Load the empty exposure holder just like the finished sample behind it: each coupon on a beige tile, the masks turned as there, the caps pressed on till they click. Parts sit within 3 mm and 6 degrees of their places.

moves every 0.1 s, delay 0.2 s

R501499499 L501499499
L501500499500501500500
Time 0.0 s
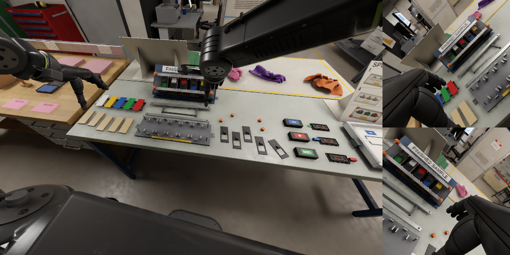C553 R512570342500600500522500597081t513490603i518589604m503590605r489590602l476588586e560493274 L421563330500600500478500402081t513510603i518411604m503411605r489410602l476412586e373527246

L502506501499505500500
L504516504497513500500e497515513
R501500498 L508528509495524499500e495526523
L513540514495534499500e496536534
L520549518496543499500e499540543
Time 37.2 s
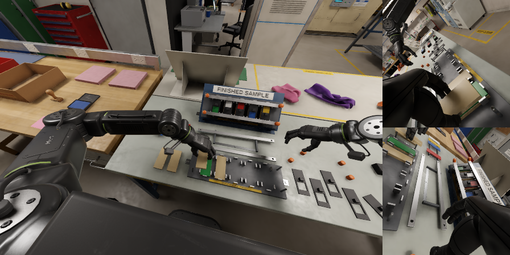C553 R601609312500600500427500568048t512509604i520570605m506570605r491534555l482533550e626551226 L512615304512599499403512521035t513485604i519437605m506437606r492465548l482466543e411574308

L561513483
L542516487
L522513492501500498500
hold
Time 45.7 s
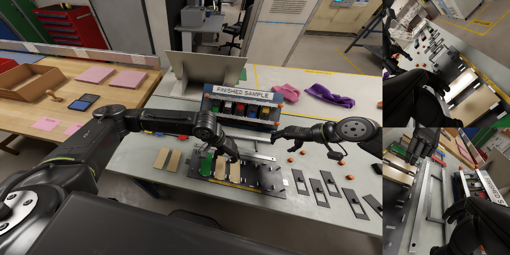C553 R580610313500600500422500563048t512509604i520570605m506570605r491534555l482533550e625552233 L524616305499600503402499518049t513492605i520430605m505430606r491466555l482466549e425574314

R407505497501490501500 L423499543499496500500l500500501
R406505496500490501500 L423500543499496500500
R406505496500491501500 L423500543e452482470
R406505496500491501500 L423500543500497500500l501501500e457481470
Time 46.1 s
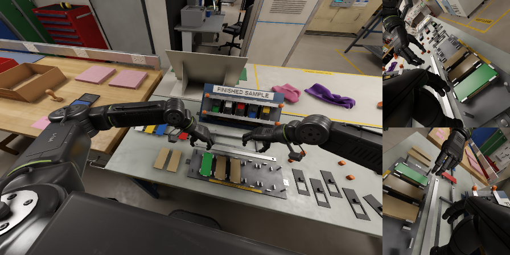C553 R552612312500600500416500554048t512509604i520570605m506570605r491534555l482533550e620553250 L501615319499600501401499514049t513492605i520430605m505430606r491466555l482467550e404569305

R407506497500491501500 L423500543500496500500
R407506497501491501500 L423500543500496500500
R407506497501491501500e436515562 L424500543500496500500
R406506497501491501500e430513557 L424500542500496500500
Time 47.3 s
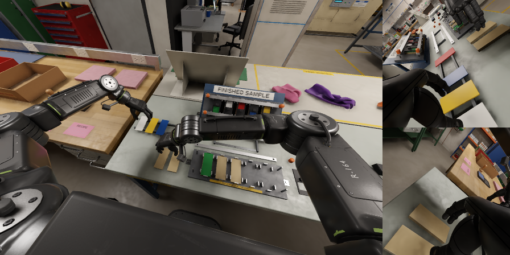C553 R471619310501600500404501529048t512509604i520570605m506570605r491534555l482533550e567564294 L435618357501600500400501504049t513492605i520430605m505430606r492466555l482467550e388563291

R496502499500499501500e494499501
hold
hold
hold
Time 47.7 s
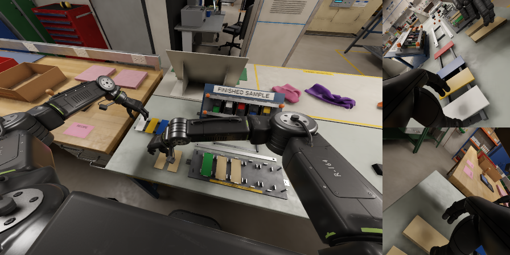C553 R464622310500600500404500527048t512509604i520570605m506570605r491534555l482533550e560566295 L430621359500600499400500503049t513492605i520430605m505430606r492466555l482467550e390564293

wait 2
R502499499 L502499498
R503499499 L503498498
hold
R503500499
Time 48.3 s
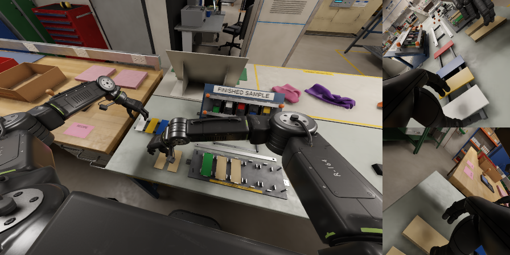C553 R464622310500600500404500526048t512509604i520570605m506570605r491534555l482533550e560566295 L430621360500600499400500503049t513492605i520430605m505430606r492466555l482467550e390564293

hold
hold
hold
R501507498
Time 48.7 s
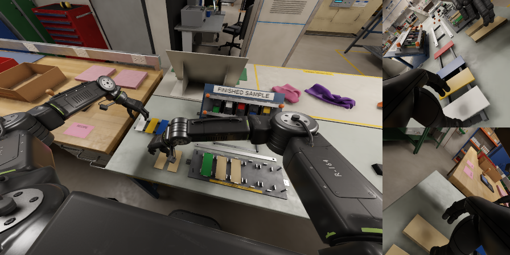C553 R465622310500600500404500526048t512509604i520570605m506570605r491534555l482533550e561566295 L431621359500600499400500503049t513492605i520430605m505430606r492466555l482467550e389564293

R501515498
R501522498
R501523499
R501519499
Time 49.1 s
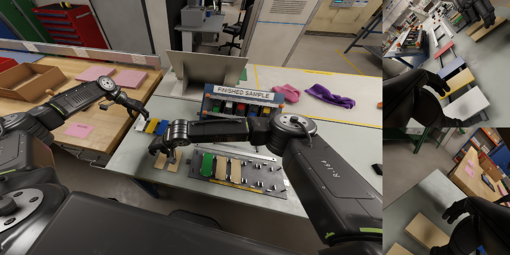C553 R465625310500600500404500526048t512509604i520570605m506570605r491534555l482533550e561568295 L431621359500600499400500503049t513492605i520430605m505430606r492466555l482467550e390564293

R501514499
hold
R501504498
hold
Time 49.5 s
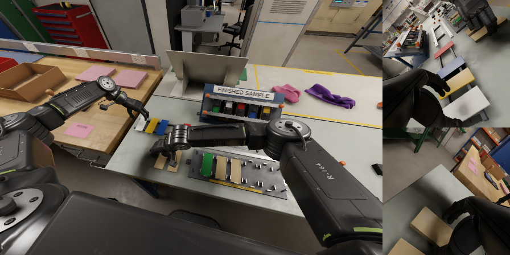C553 R465631310500600500404500526048t512509604i520570605m506570605r491534555l482533550e560571294 L431621359500600499400500503049t513492605i520430605m505430606r492466555l482467550e390564293

Rm500501501
hold
Rt501499501
R501501499500500499500t501503500i500497500m500498500
R501500498t500505500i500495500m500495500
R501499498i500495500
R501498498t500505500i500495500m500495500
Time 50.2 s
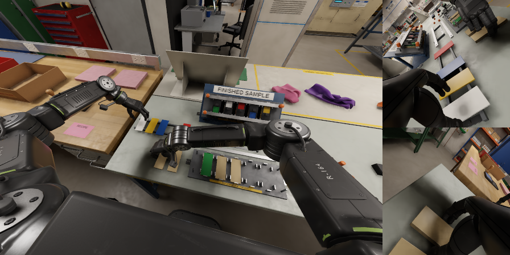C553 R465631310500600500404500526045t512511604i520568605m505569605r491534555l482533550e560571294 L431621360500600500400500503049t513492605i520430605m505430606r492466555l482467550e390564293

Rt500504500i500495500m500495500
Rt500504500i500495500m500495500
Rt500501500i500499500m500499500
Rt501507499i500498499m500498499r500500499l500500499
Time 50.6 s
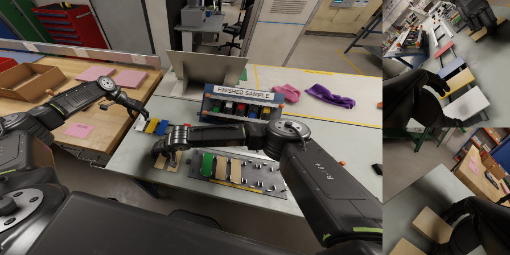C553 R465631310500600500404500526037t512513604i520563606m505563605r491534555l482533550e560571294 L431621359500600499400500503049t513492605i520430605m505430606r492466555l482467550e389564293

Rt501513498i499495499m500496499r500500497l501500498
Rt501516497i499493499m500494498
R501498498l501500498
R501490498t501515497i499491499m500492498r500500498l501500498
R505480498r500500498
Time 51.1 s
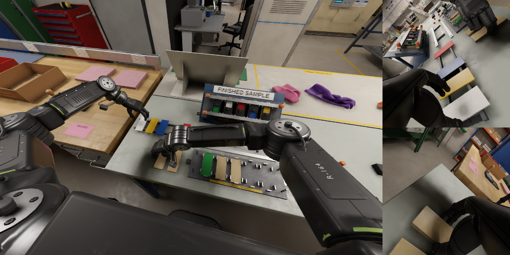C553 R465631310500600500404500526036t513515604i520563605m506564605r492534553l482533548e560571294 L431621359500600499400500503049t513492605i520430605m505430606r492466555l482467550e390564293

R518468495501500501500r500500498l500500498
R536460492501499502500
R556463488501499503500r500500498l500500498e559474490
R573471485501499503500
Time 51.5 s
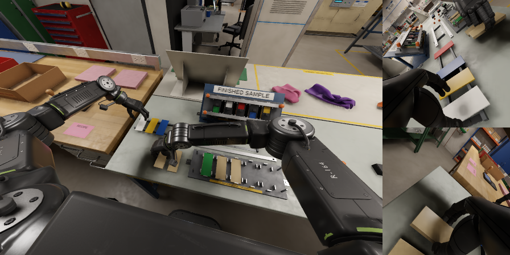C553 R468624309500600501404500526035t512515604i520563606m506563605r492534551l482533546e566567294 L431621359500600499400500503049t513492605i520430605m505430606r492466555l482467550e390564293

R583482482501499503500
R587490481501499503500r500501498l500501499
R589495480501499503500
R589498480501499503500
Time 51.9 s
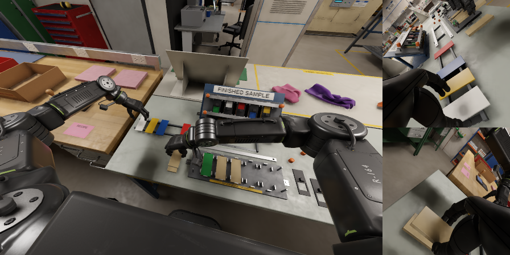C553 R489616305496600502403496525035t512515604i520563606m506563605r492533549l482533544e590561285 L431621359500600499400500503049t513492605i520430605m505430606r492466555l482467550e389564293

R590499480501499503500
R590500480501499503500e561485420
R590500480501499504500e551485415
R589500480501499504500i500492498r500501499l500501499
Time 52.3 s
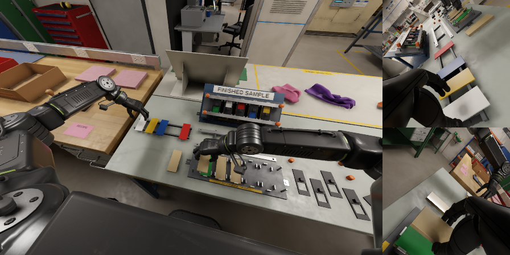C553 R514615300493600504403492524035t512515604i520563606m506563605r492534548l482534544e608558270 L430621359500600499400500503049t513492605i520430605m505430606r492466555l482467550e389564293

R589500481501499504500
R589502481501499504500
R585505482501499504500
R577509484501499503500
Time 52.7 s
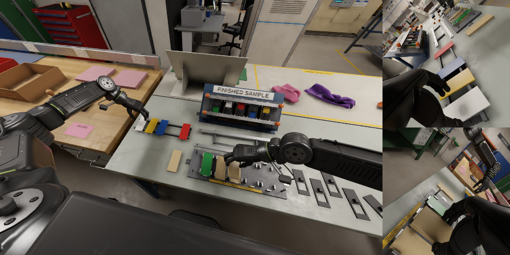C553 R545615294488599506404487523035t512515604i520563605m506563605r492535547l482535543e625554235 L430621360500600499400500503049t513492605i520430605m505430606r492466555l482467550e389564293

R560514487501499502500
R542517491
R524513494
R512507497500500500500
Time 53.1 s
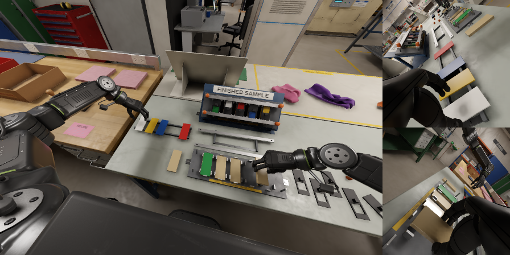C553 R566617290484599507404483522035t512515604i520563605m506563605r492535547l482535543e626554222 L430620360500600500400500503049t513492605i520430605m505430606r492466555l482467550e389564293

R504503498
hold
hold
hold
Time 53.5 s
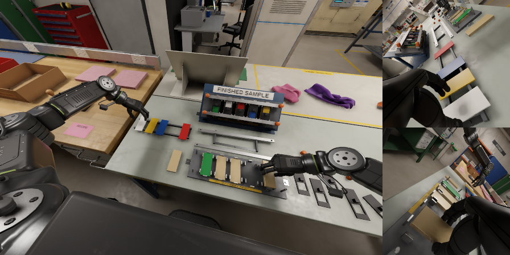C553 R572621289484598507404483522035t512515604i520563605m506563605r492535547l482535543e626554220 L430621360500600499400500503049t513492605i520430605m505430606r492466555l482467550e389564293

R500499499
hold
R499499499
hold
R499499499
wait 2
R500505499 L502506499500506500500
R500510499500501499500 L503512500501511500500
R500510499 L503519500
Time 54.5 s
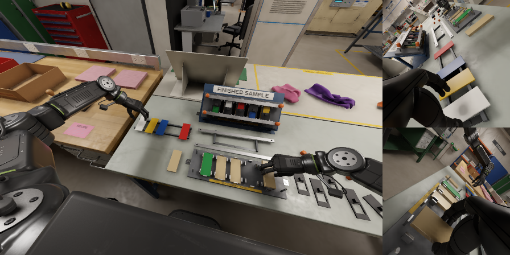C553 R572621289484598507404483522035t512515604i520563605m506563605r492535547l482535543e626554220 L430621360500600500400500503049t513492605i520430605m505430606r492466555l482467550e389564293

R500507499 L502521500501506500500
R500503496 L501518499500503500500e507505505
R501501494 L500513498
R502500494499500499500 L500507498
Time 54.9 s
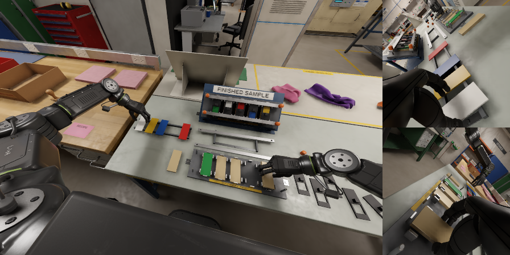C553 R572624289485599507404484522035t512515604i520563605m506563605r492535547l482535543e626554220 L431626360500600500401500513049t513492605i520430605m505430606r492466555l482467550e392567296

R503500496499500498500t502516497m499492498r499501500 L500504499
R502501497497500494500
R499502498495499490500 L500500499
R497503499494499488500
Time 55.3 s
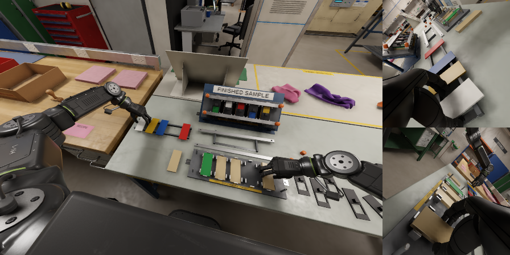C553 R572624288486599506404485523035t512515604i520563605m505563605r491536547l482535543e626554220 L431629360500600500401500514049t513492605i520430605m505430606r492466555l482467550e393568296

R497504500495500488500
R497507500497500491500
R498510500
R498509499
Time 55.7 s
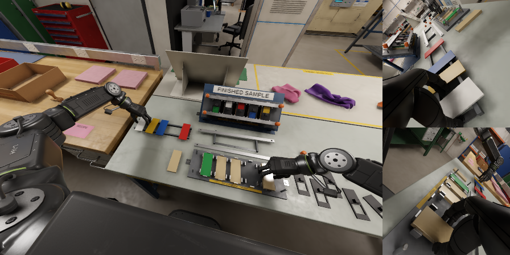C553 R572626288498600501403498523035t512515604i520563605m505563605r491536547l482535543e626555223 L431629360500600500401500513049t513492605i520430605m505430606r492466555l482467550e393568296

hold
hold
hold
R500500499
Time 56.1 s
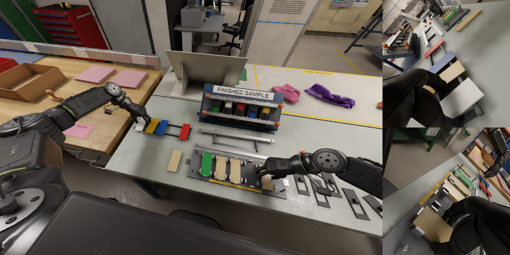C553 R572628288501600500403501523035t512515604i520563605m505563605r491536547l482535543e626555225 L431629360500600500401500513049t513492605i520430605m505430606r492466555l482467550e393568296

hold
hold
hold
L499499499
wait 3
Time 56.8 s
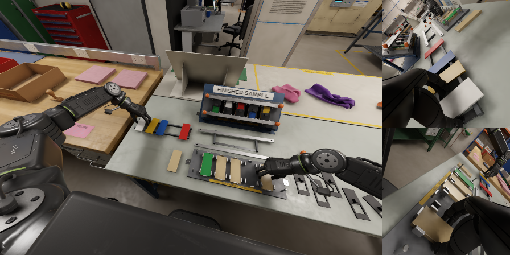C553 R572628288501600500403501523035t512515604i520563605m505563605r491536547l482535543e626555225 L431629360500600500401500513049t513492605i520430605m505430606r492466555l482467550e393568296

Rt502512498i499494499m500494498 Lt500498500i500503500m500503500
R500499499t501504500i500498500m500498500 L500500500t500493500i500508500m500505500
Rt500499500i500501500m500501500 Lt500490500i500510500m500505500
Rt500499500i500501500m500501500 Lt500496500i500505500m500506500
R500499499t500499500i500502500m500502500 Lt500501500i500501500m500506500
R500498499t500498500i500502500m500502500 Lt500496499i500503499m500502499
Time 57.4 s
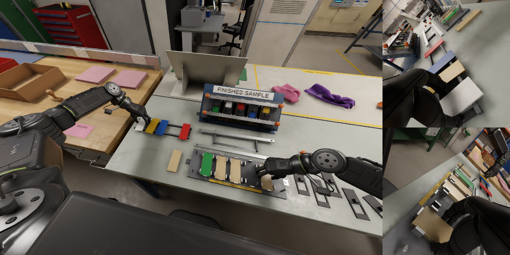C553 R572628288501600500403501522037t512514605i520564605m505564605r491536547l482535543e626555225 L431629360500600500401500513039t513487605i520436606m505434606r492466555l482467550e393568296

R500490499t500494500i500505500m500505500r500499501l500500501 Lt501489498i499505499m500502499r500500498l500499499
R501482499500501500500t500495500r500500503 Lt501482496i499507498m500504498l500500498
R510471498500503500500t500497500r500499503l501498504 Li499508499m500506498r500500497
R521465498500506500500r501498504l501497504 L500497499i499509499m500507498l501500498
